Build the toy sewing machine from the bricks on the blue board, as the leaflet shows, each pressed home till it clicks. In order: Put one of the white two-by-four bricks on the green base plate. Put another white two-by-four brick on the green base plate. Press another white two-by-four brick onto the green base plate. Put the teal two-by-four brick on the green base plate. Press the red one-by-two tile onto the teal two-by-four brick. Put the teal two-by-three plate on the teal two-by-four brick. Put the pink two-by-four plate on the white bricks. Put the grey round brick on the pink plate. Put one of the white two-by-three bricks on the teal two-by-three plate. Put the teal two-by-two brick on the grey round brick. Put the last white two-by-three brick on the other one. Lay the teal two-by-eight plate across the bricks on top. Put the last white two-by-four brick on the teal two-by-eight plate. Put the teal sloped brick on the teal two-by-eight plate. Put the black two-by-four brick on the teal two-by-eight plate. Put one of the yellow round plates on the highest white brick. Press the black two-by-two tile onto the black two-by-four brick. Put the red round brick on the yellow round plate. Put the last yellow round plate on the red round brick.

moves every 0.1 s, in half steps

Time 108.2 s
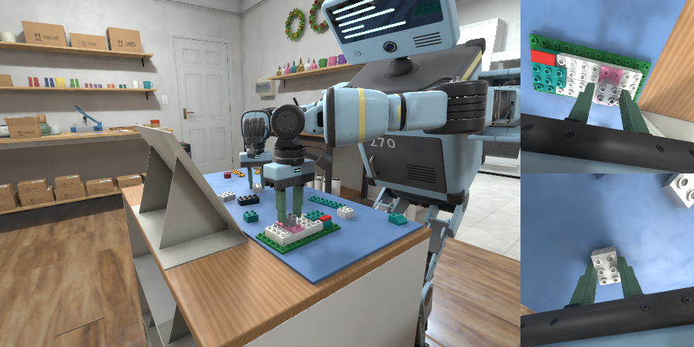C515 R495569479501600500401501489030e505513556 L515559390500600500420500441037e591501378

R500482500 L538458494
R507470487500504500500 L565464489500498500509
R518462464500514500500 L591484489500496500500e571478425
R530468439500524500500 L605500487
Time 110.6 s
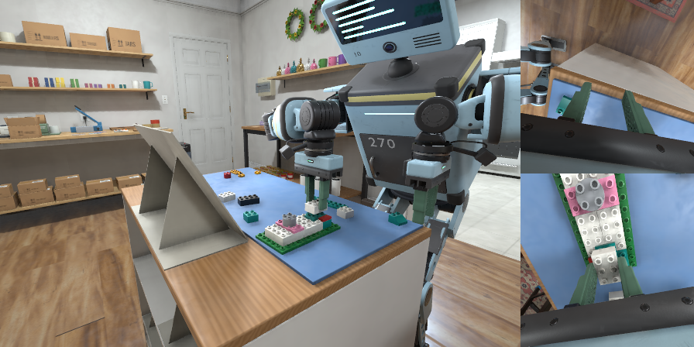C515 R533558402500600500440500580030e514513477 L586558381501600500424501435046e652497343

hold
hold
R500504502
R498508502500498498500
R498510502
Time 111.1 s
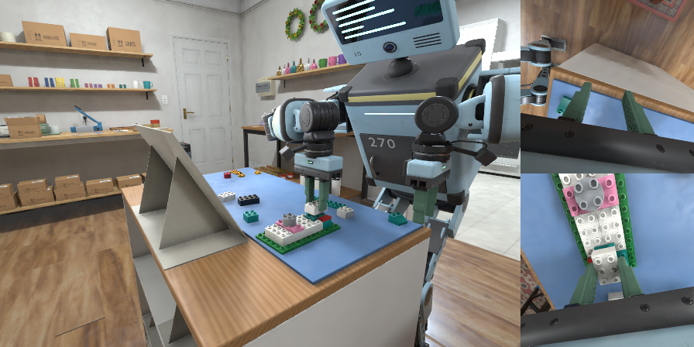C515 R533559403500600500440501580030e514514477 L586558381501600500424501435046e652497342

R500508500
R500506500
R500508500
R500512500
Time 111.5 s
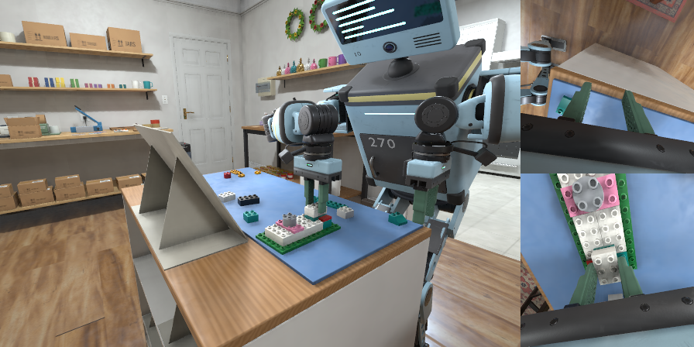C515 R533560403501600499440501580030e514515478 L586558381501600500424501435046e652497342

R500516502
R500522502
R500526502
hold
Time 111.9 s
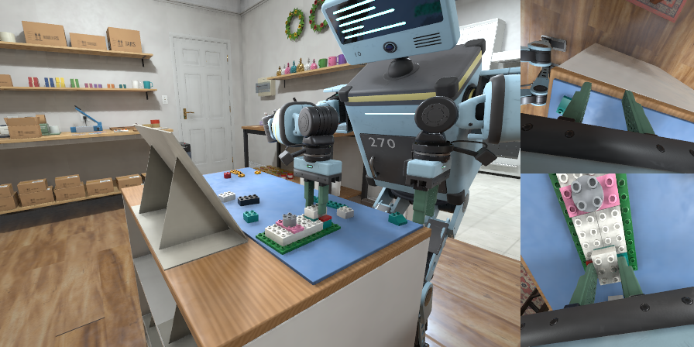C515 R533561403501600499440501580030e514515478 L586558381501600500424500435046e652497343

hold
R500512500
R500502500
R500500500
R500498502502500500510
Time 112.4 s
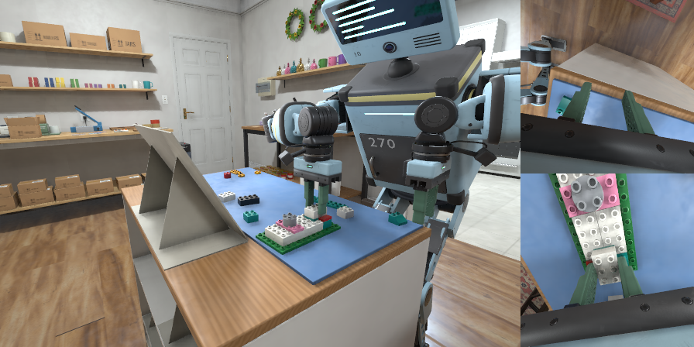C515 R533561403501600499440501580030e514515478 L586558381501600500424501435046e652497343

R500498500500500500506
hold
R500500500
R500498500
R500488500
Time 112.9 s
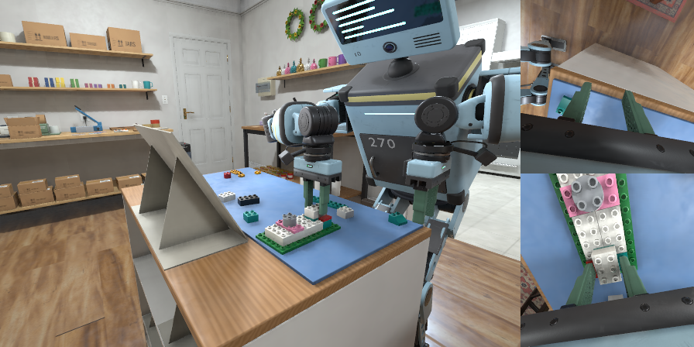C515 R533561403501600499440501580036e514515478 L586558381501600500424501435046e652497343

R496476502
R480466506502502500500
R457464512502506500509
R432482519500510500500
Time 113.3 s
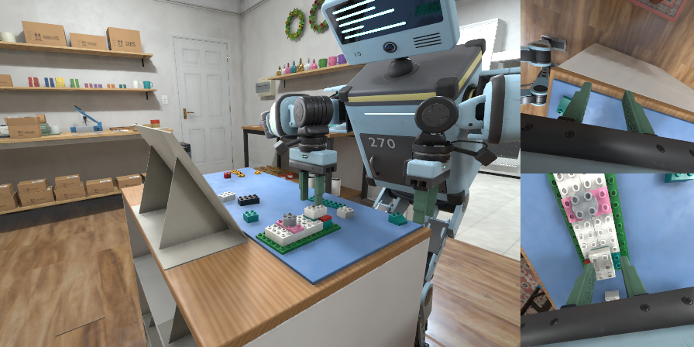C515 R529554404501600500441501581037e513511479 L586558381501600500424501435046e652497343

R412506525500512500500
R404518528502514502500
R404520528502514502500
R406520527500514502500
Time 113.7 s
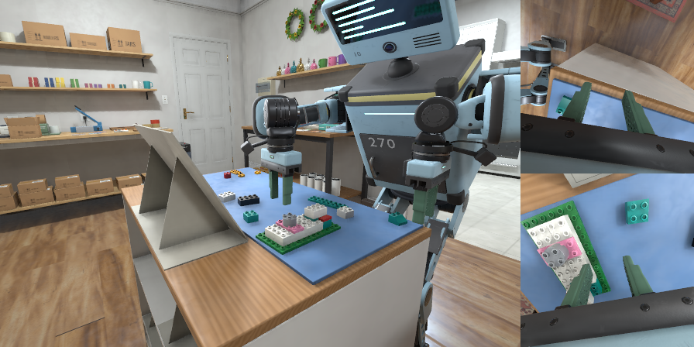C515 R509557409500600501450500586045e509511486 L586558381501600500424501435046e652497343

R412520527500514500500
R428520521500510500500
R447522515500506502500
R471522509
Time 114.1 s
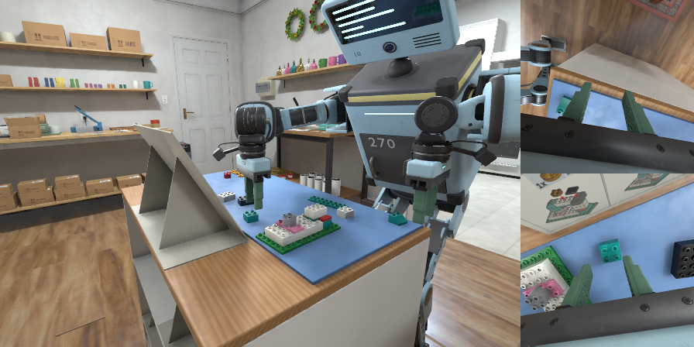C515 R493561414500600501456500590045e507512490 L586558381501600500424501435046e652497343

R488518503
R498510500
R500504500
hold
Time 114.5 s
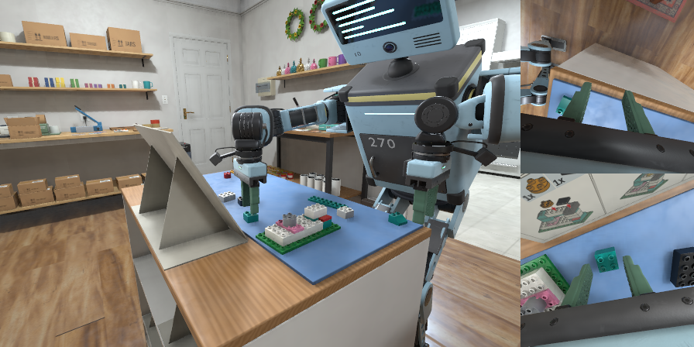C515 R492564415500600501457499590045e507513490 L586558381501600500424501435046e652497343

hold
R502508500
R502518500
R502522500
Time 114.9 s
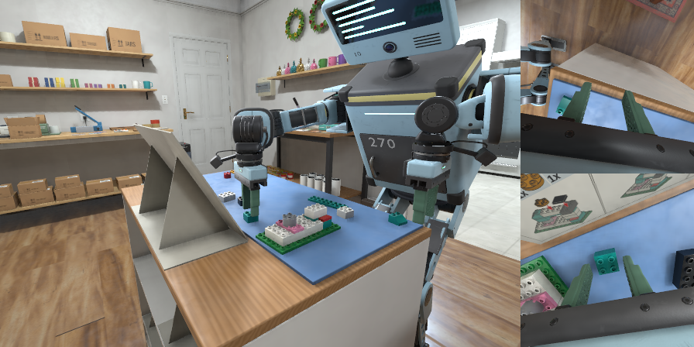C515 R492566415500600501457499590045e507514490 L586558381501600500424501435046e652497343

R502520500
R500514500
R500510500
hold
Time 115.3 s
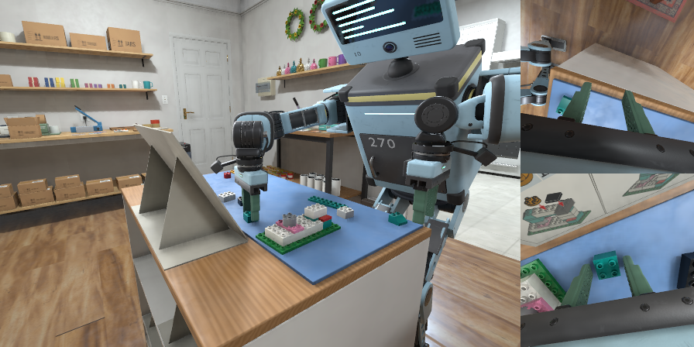C515 R492569415500600501457499590045e507516490 L586558381501600500424501435046e652497342

hold
R500500500500500500460
R500500500500500500460
R500500500500500500460
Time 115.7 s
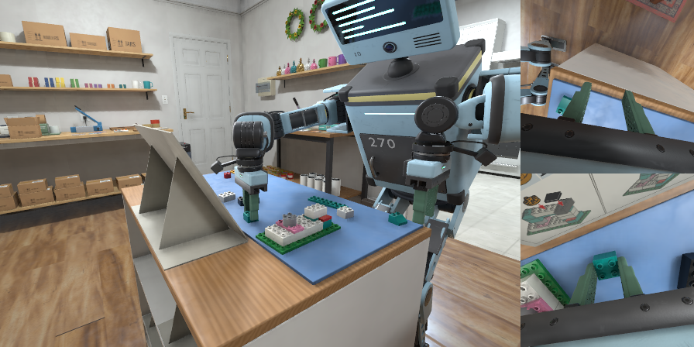C515 R492569415500600501457499590030e507516490 L586558381501600500424501435046e652497342

hold
R500498500
R500486500
R504472496
R516456480500496500500
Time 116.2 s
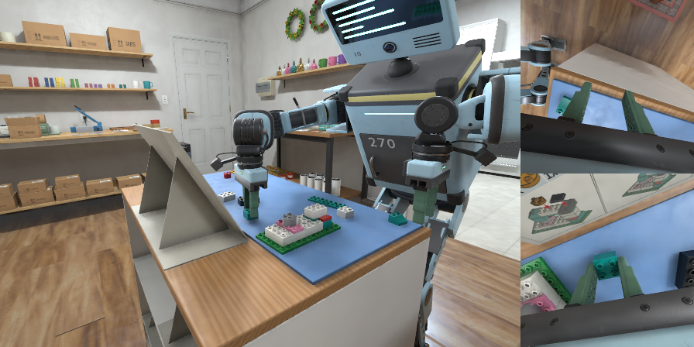C515 R492566414500600500457499590030e507515490 L586558381501600500424501435046e652497342

R534444462500490500500
R551442445500486500500
R560450434500484500500
R565460429500482500500
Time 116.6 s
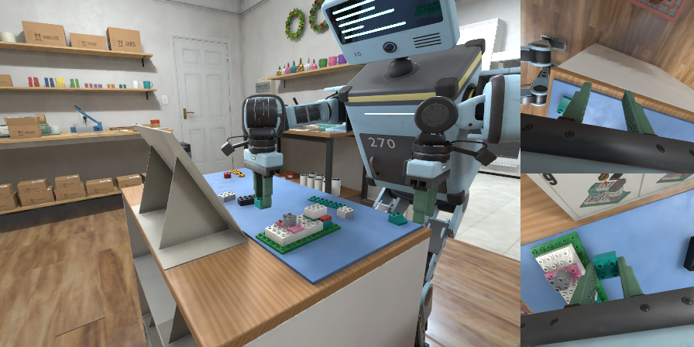C515 R502555404500600500448499586030e512508480 L586558381501600500424501435046e652497343

R565470431500484500500
R556484440500488500500
R543498451500492500500
R525510471
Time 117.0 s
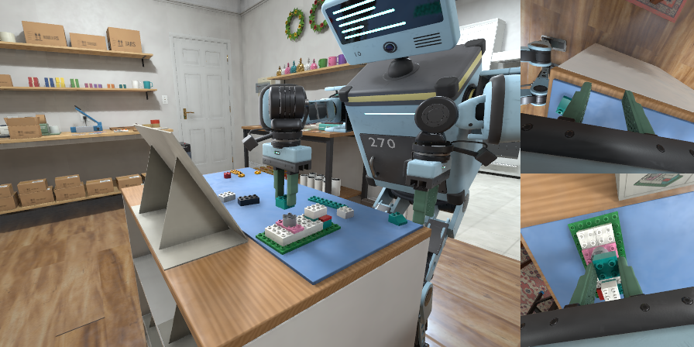C515 R514551391500600501440499580030e522505467 L586558381501600500424501435046e652497343

R509516489
R500512500
hold
hold
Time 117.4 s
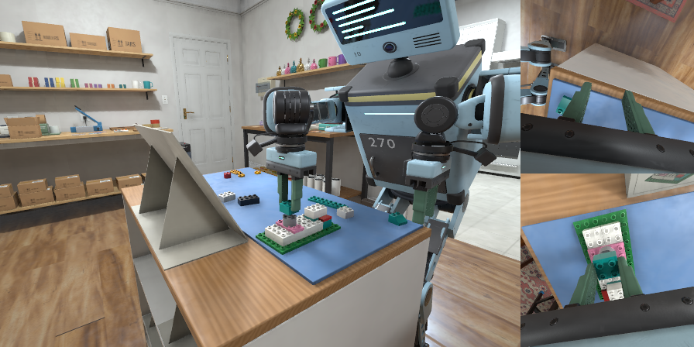C515 R515553389500600501440499580030e523506466 L586558381501600500424501435046e652497343

hold
R500506502
R502510502498502500500
R502510502
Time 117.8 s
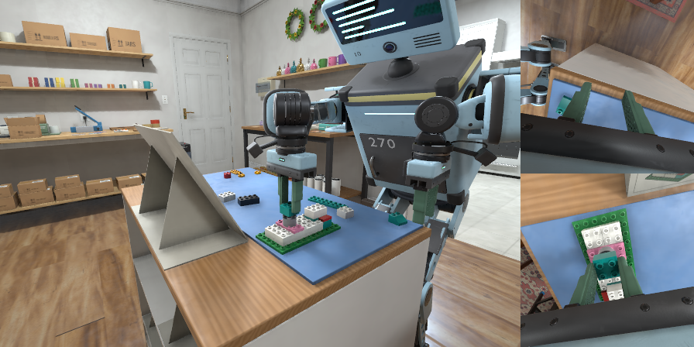C515 R516555390500600500441500581030e523507466 L586558381501600500424501435046e652497343

R500508500
R500508500
R500508500
R500512500
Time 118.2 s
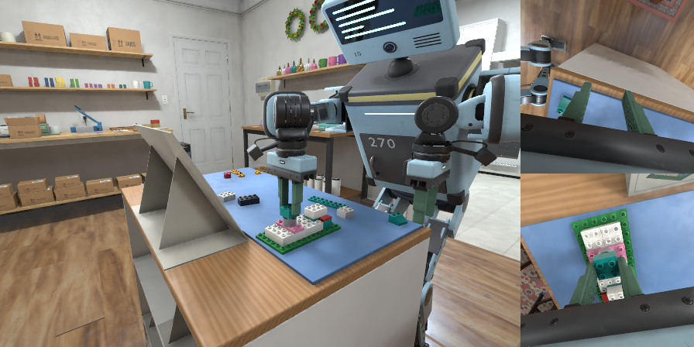C515 R516556390500600500441500580030e522508467 L586558381501600500424501435046e652497342

R500518500
R500522500
R500524500
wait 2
R500512500
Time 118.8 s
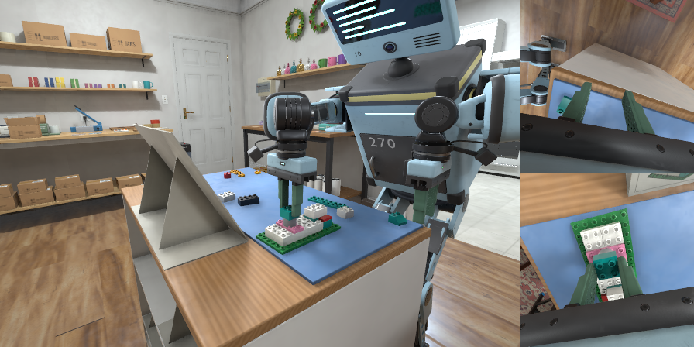C515 R516556390499600499441500580030e523508467 L586558381501600500424500435046e652497343

R500504500
R500502500
R500500500500500498510
R500500500500500500506
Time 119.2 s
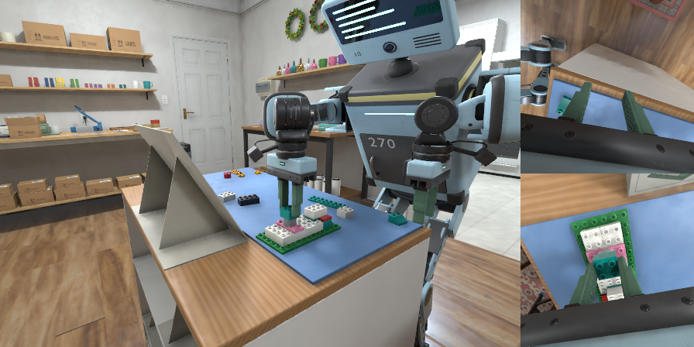C515 R516556390500600500441500580033e522508467 L586558381501600500424501435046e652497342

R500500500500500500500
hold
R500498500
R500488500
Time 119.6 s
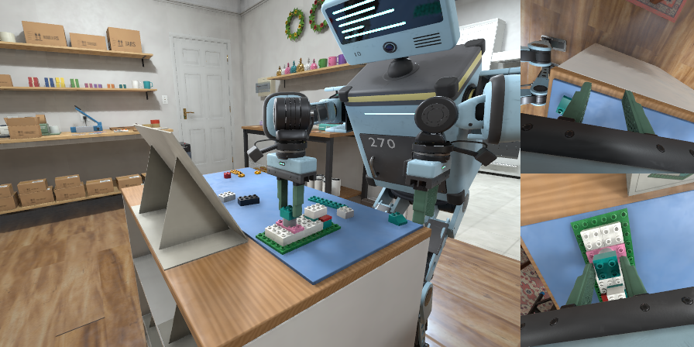C515 R516556390500600500441500580036e522508467 L586558381501600500424501435046e652497343

R496474502
R486464520
R472462541500498500509
R454482565
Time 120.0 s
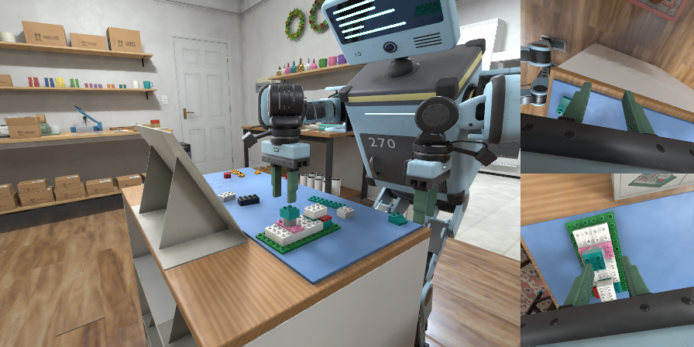C515 R512549396499600499440500580045e518505471 L586558381501600500424501435046e652497343

R446504580500496500500
R441518588500494498500
R441518588500494498500
R442518586502496500500
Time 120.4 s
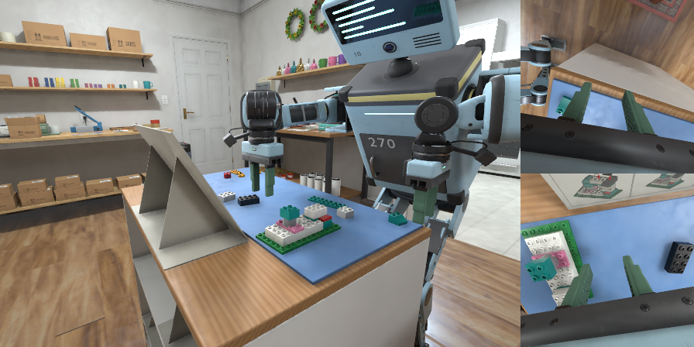C515 R499552414500600499437501578045e507508489 L586558381501600500424501435046e652497343

R442518586502496500500
R442518586502494500500
R440516586500494500500
R443518588500496500500
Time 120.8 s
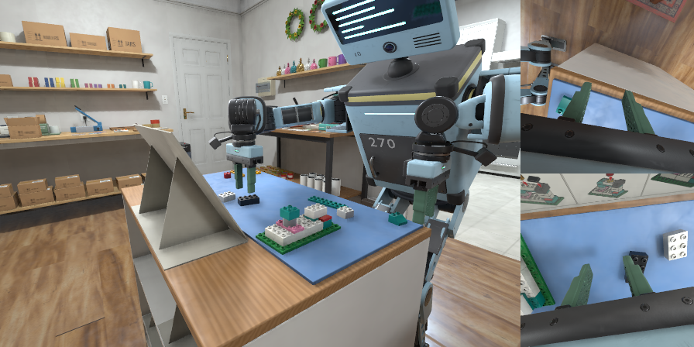C515 R486556433499600499434500575045e501510506 L586558381501600500424501435046e652497343

R441518588500496498500
R442516584500496498500
R446516580502496500500
R456520567502496500500
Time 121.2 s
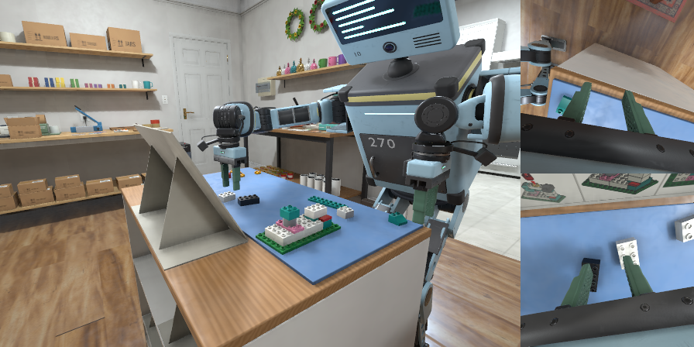C515 R474560451500600500432500573045e499512522 L586558381501600500424501435046e652497343

R465522552e500498540
R479522530
R491518513
hold
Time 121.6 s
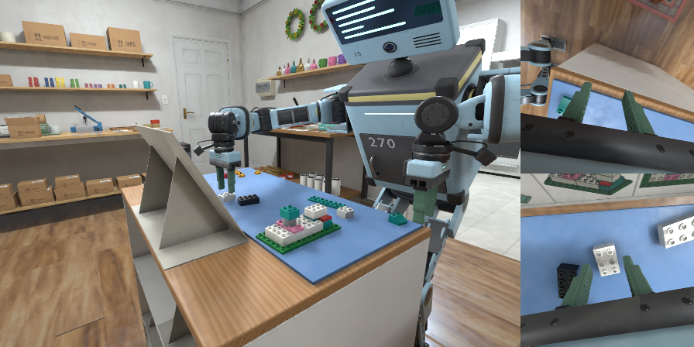C515 R470564456500600500431501573045e499512528 L586558381501600500424501435046e652497343

R500504500
hold
hold
R502510500500498500500
R502518500500496500500
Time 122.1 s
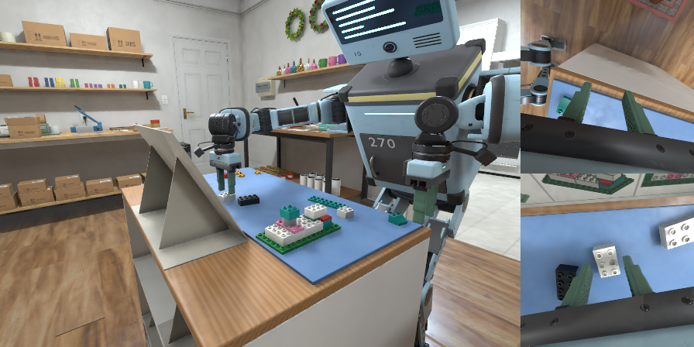C515 R470565456500600500431500572045e499513528 L586558381501600500424501435046e652497343

R502520500
R500518498
R500514500
R500508500
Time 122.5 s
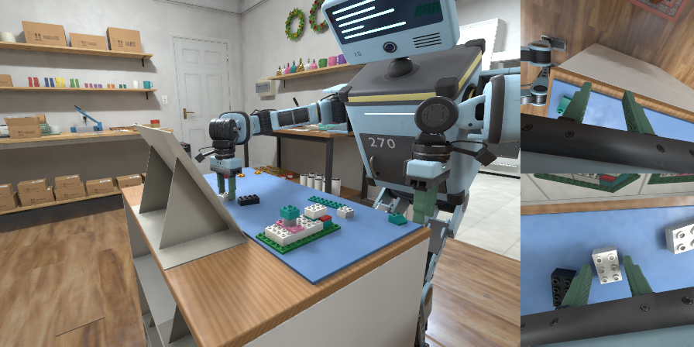C515 R471569456500600500430500572045e499515528 L586558381501600500424501435046e652497343

hold
R500502500
R500500500500500500460
R500500500500500500460
R500500500500500502460
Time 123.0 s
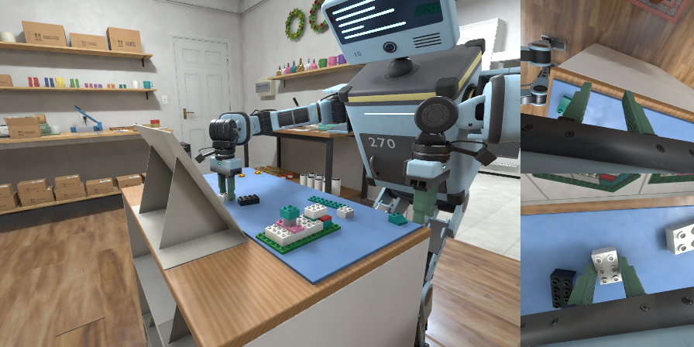C515 R471569456500600500430500572031e499515528 L586558381501600500424501435046e652497343

hold
R500498500500500500500
R500488500
R502474498
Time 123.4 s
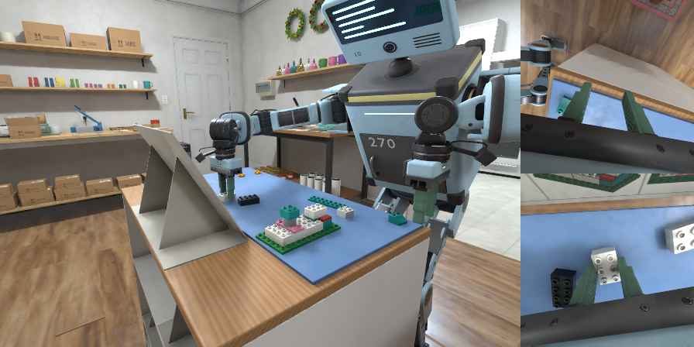C515 R471568456500600500430500572030e499514528 L586558381501600500424501435046e652497342

R517458486500502500500
R537452468
R559462448500504500500
R576478436
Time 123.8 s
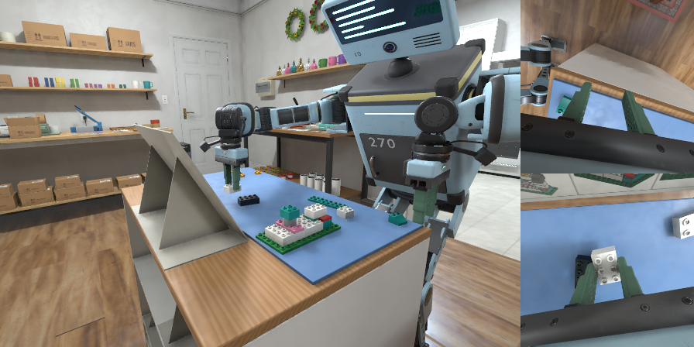C515 R478560450500600500432500573030e499512524 L586558381501600500424501435046e652497343

R582484432500504500500
R581484430500506500500
R581484430500506498500
R583486429500504498500
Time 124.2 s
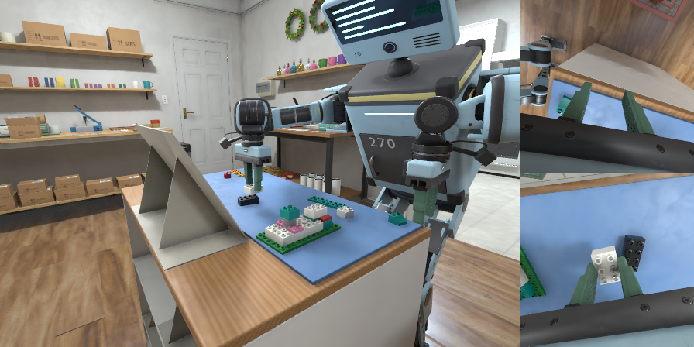C515 R496556435500600500434500575030e500512512 L586558381501600500424501435046e652497343

R583486429498504500500
R583486429498504500500e517488430
R581486430500504500500
R582486432500504500500
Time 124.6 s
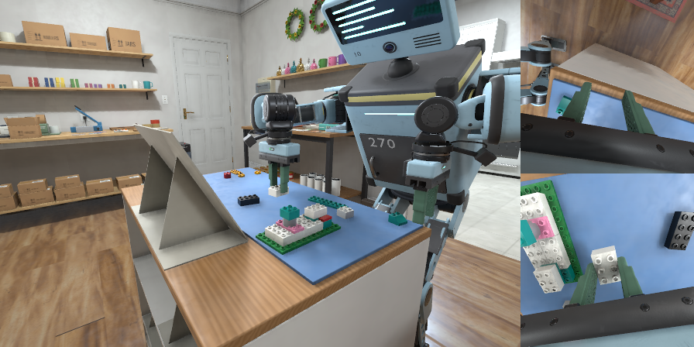C515 R513553420500600500437500577030e504510496 L586558381501600500424501435046e652497343

R582486432500504500500
R576486434500506500500
R565494445
R550504459
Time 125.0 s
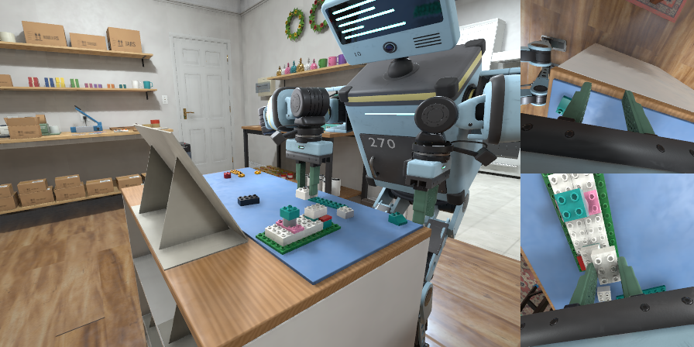C515 R530551406500600500439500579030e512508480 L586558381501600500424501435046e652497343

R530512475
R511518491
hold
R500504500
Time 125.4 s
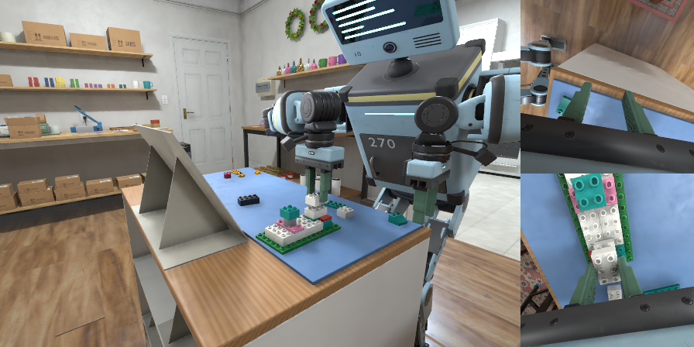C515 R534553403500600500439500579030e514510477 L586558381501600500424501435046e652497343

R500500500
hold
R498502500
R496506500500502500500
R496508498
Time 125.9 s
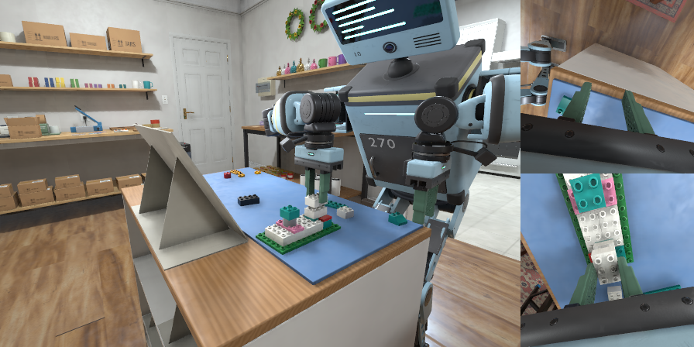C515 R533554403500600500440500580030e514510477 L586558381501600500424501435046e652497342

R498508498500502500500
R500506500
R500508500
R500508500
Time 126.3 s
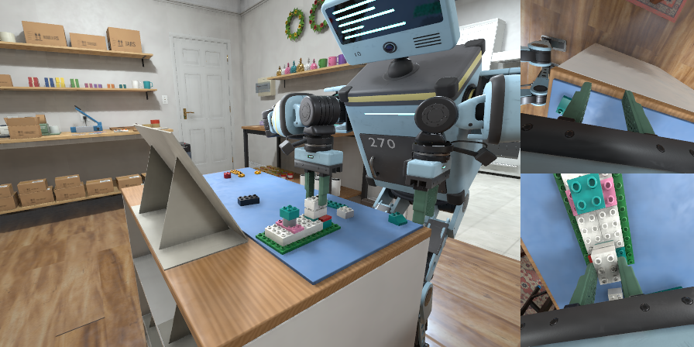C515 R533556403500600500440500580030e514511477 L586558381501600500424501435046e652497342

R500512500
R500518500
R500524500
R500526500
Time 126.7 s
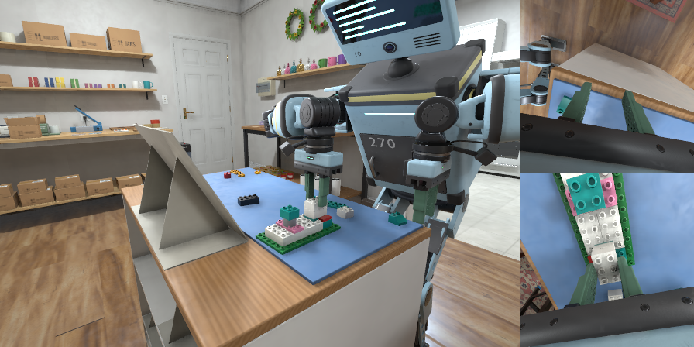C515 R533556403499600499440500580030e514511477 L586558381501600500424500435046e652497343

R500522500
hold
hold
R500524500
R500526500
R500528500
R500530500
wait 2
R500516500
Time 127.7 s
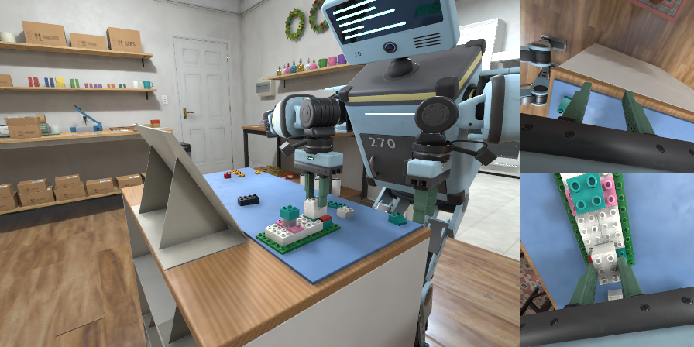C515 R533556403499600500440500580030e514511477 L586558381501600500424500435046e652497343

R500504500
R500502500
R500500500500500498510
R500500500500500498506
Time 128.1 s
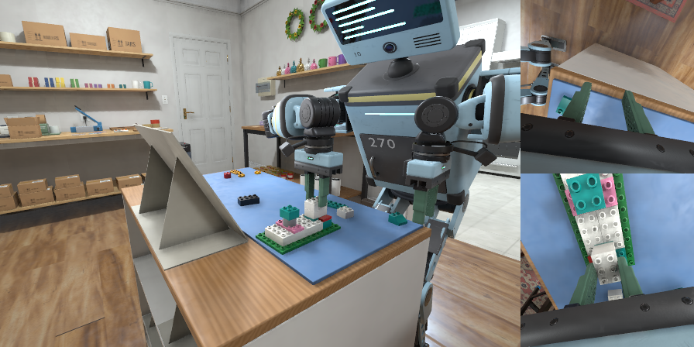C515 R533556403500600500440500580033e514511477 L586558381501600500424501435046e652497342

hold
hold
R500496500
R500488500
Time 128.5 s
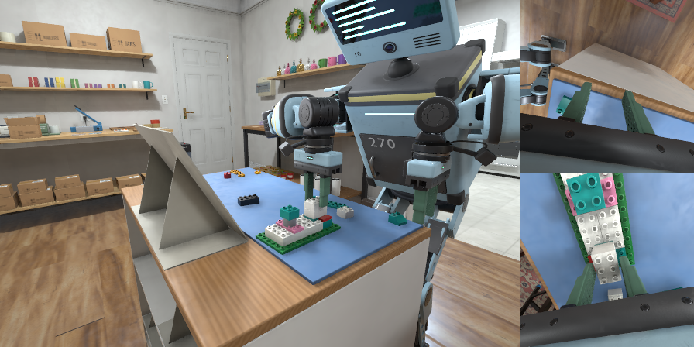C515 R533556403500600500440501580036e514511477 L586558381501600500424501435046e652497343

R496476502 L498500502
R481464514 L493500511
R463458530500498502540 L486500521
R443476548500496500540 L476500541
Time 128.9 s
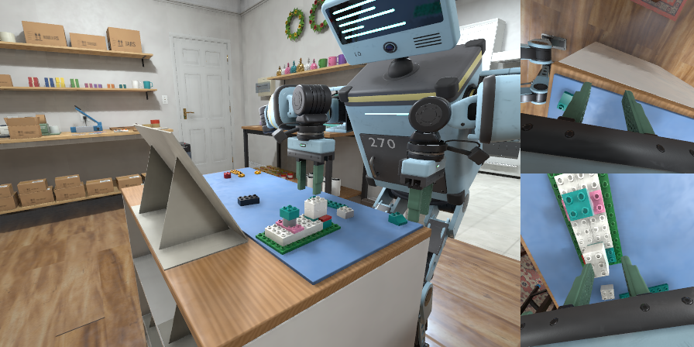C515 R528548407500600499439500579048e511508480 L584558384501600500424500435046e649497343

R428500560500494500537 L464500560
R420514566500494500500 L453500575e415492519
R420516566500492500500 L448500582
R420516566502492500500 L448500586500498502500
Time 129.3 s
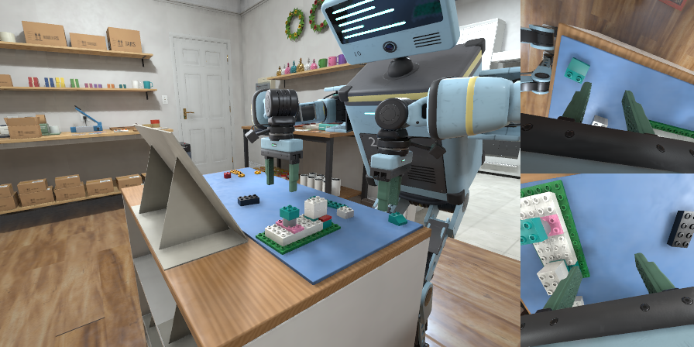C515 R511551421500600499435501576077e504509496 L574558401501600500424501435046e632496347

R420514566502494500500 L450500585
R420512566500494500500 L448498586e412496545
R420514566500494500500 L446498586e413492553
R420514566500494500500 L448500586
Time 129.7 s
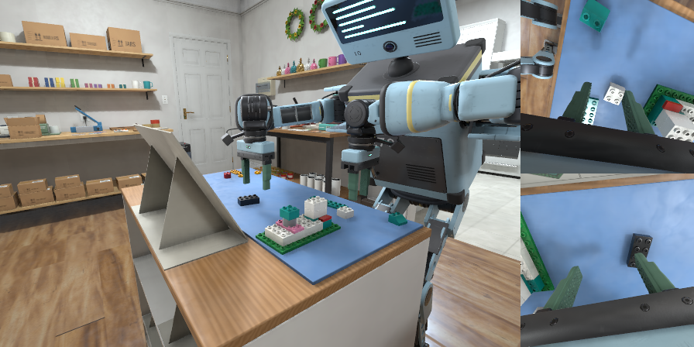C515 R493554435500600500432500573077e500510510 L562558419500600500425500434046e612496357

R420514566500494500500 L448500584
R420512564500494500500 L450500581
R422514564500494500500 L453500577
R422514566500494500500 L462506562
